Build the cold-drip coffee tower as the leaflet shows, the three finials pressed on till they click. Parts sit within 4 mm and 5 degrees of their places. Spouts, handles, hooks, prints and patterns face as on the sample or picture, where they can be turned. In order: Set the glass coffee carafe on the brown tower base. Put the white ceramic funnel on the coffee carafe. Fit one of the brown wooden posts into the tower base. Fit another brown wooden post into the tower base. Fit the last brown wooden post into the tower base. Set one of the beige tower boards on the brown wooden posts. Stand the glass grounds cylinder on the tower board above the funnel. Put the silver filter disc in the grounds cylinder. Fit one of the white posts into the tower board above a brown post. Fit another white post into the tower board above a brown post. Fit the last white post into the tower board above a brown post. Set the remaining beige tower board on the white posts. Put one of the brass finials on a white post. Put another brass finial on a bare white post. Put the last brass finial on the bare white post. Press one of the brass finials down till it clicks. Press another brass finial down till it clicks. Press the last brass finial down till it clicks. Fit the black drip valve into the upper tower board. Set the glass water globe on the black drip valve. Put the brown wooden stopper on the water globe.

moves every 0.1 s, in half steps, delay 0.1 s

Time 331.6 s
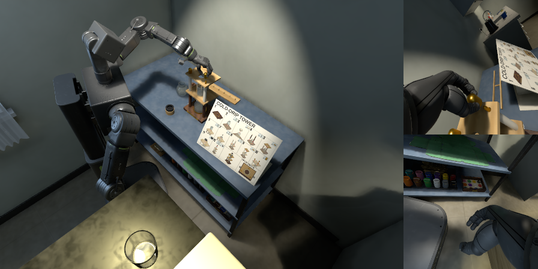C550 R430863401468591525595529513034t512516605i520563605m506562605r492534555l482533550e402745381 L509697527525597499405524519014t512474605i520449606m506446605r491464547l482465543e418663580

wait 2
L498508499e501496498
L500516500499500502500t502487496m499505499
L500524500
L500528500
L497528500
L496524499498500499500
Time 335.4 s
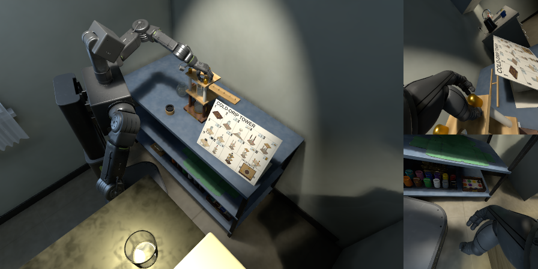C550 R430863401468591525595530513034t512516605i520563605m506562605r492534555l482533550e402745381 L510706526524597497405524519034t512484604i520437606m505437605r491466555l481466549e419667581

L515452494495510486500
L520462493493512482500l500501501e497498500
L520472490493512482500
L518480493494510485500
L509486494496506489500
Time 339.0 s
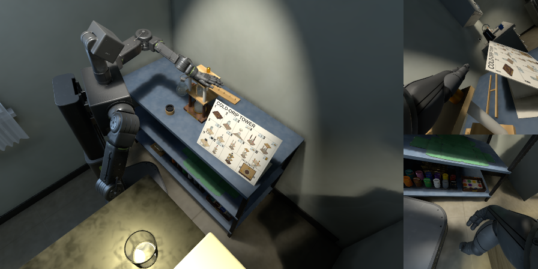C550 R429863401468591525595529513034t512516605i520563605m506562605r492534555l482533550e402745381 L514721524537592490411538526025t547413562i522380582m503372585r485379582l466397571e420682582

Lt500500501
Lt498499501
Lt498499500
hold
hold
L504510505
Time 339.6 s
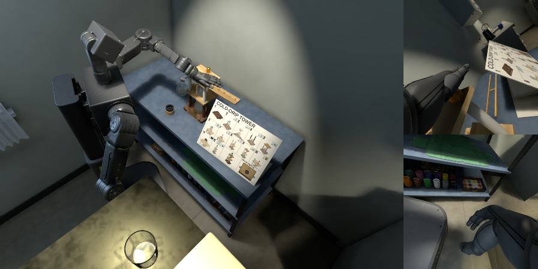C550 R429863401468591525595529513034t512516605i520563605m506562605r492534555l482533550e402745381 L514721524536593490411537526024t546413562i522380582m503372585r485379581l466397571e421682582

L504490505t499500500
L504466505
L498442506t501500500
L477434520498510496500t501500500e465456517
L450442540498520493500e435458531
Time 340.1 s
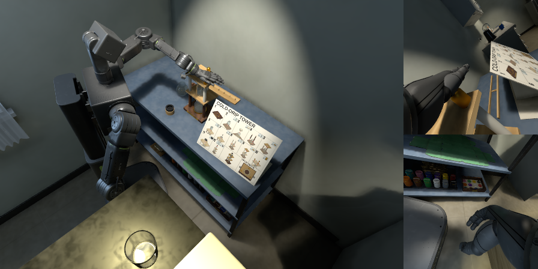C550 R430863401468591525595530513034t512516605i520563605m506562605r492534555l482533550e402745381 L515716525536593490411537525024t546413562i522380582m503372585r485379581l466397571e420679582

L427464565496530492500
L413482580494536491500
L412490584493536490500
L419494579493534490500
L436494562494528491500
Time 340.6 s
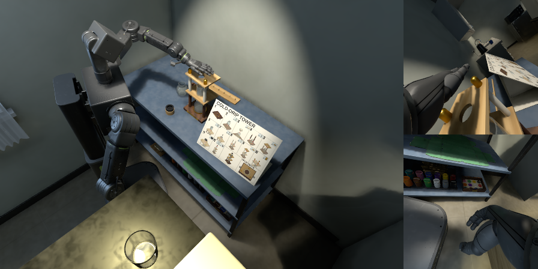C550 R430863401468591525595529513034t512516605i520563605m506562605r492534555l482533550e402745381 L498710540538590478422544544024t546413562i522380582m503372585r485379581l466397571e397676592

L453496543498522493500
L472496524498514496500
L483498512
hold
hold
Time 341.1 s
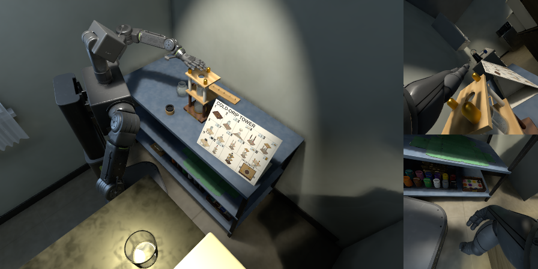C550 R430863401468591525595529513034t512516605i520563605m506562605r492534555l482533550e402745381 L492709546538588473428547551024t546413562i522380582m503372585r485379581l466397571e390681594

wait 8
L500500497
hold
hold
hold
L498514499
L498530499
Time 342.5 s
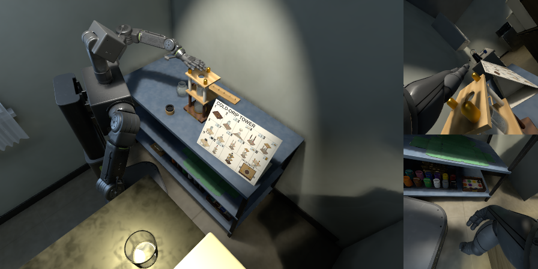C550 R430863401468591525595529513034t512516605i520563605m506562605r492534555l482533550e402745381 L492710545538588473428547551024t546413562i522380582m503372585r485379581l466397571e390682594

L498544499
L500548500
L498542499
L498534499
L498526499
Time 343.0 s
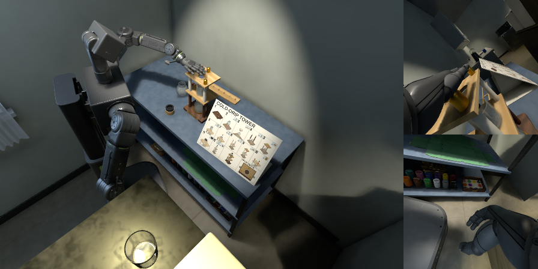C550 R430863401468591525595529513034t512516605i520563605m506562605r492534555l482533550e402745381 L492717546538588472428547551024t546413562i522380582m503372585r485379581l466397571e390685593

L498524499
L498522499
L497526500
L497526500
L499526502
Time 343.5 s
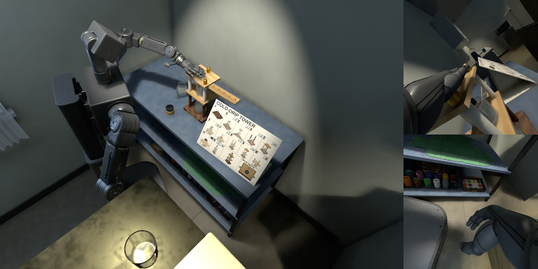C550 R429863401468591525595529513034t512516605i520563605m506562605r492534555l482533550e402745381 L492721545538588473428547552024t546413562i522380582m503372585r485379581l466397571e390687593

hold
L502524501
hold
hold
L503504500t501500500e499496502
L503482500
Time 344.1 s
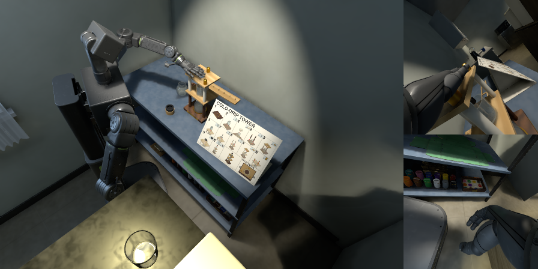C550 R429863401468591525595529513034t512516605i520563605m506562605r492534555l482533550e402745381 L492721545538589474428546552024t546413562i522380582m503372585r485379581l466397571e390686593

L504454501497502498500
L512430501t500500501
L543432502498510499500t499500500
L581450505498516499500t501500500
L611476508498522499500t499500500e621514468
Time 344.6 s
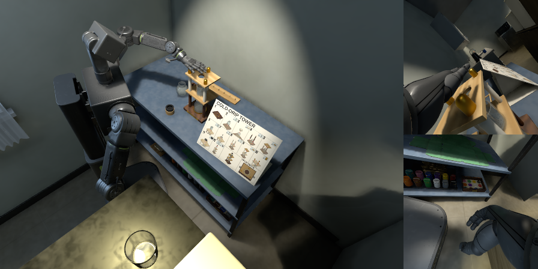C550 R430863401468591525595529513034t512516605i520563605m506562605r492534555l482533550e402745380 L496711546537588472430547554025t548413562i522380582m503372585r485379581l466397571e396684592

L620490512498522499500
L600498510500518497500
L571500505501514498500t498499500
L540498503
L522498501
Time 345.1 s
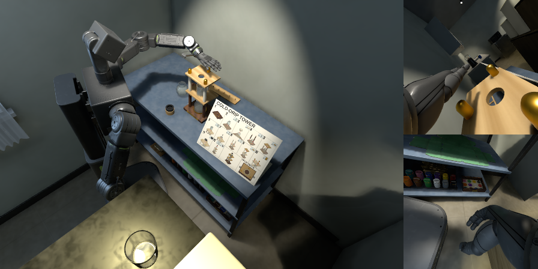C550 R430863401468591525595530513034t512516605i520563605m506562605r492534555l482533550e402745381 L515710548533588466437547562025t547413562i522380582m503372585r485379581l466397571e415687586

Lt501500500
Lt501500500
hold
hold
L498498499t501500500
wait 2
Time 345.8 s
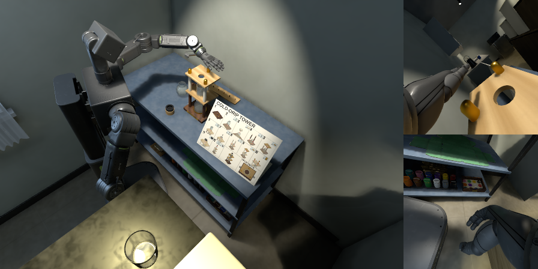C550 R430863401468591525595529513034t512516605i520563605m506562605r492534555l482533550e402745381 L518709548533588466438547563025t548413562i522380582m503372585r485379581l466397571e418687584

L498514499
L498530499t499500500
L498544499
L498548499
L497544500
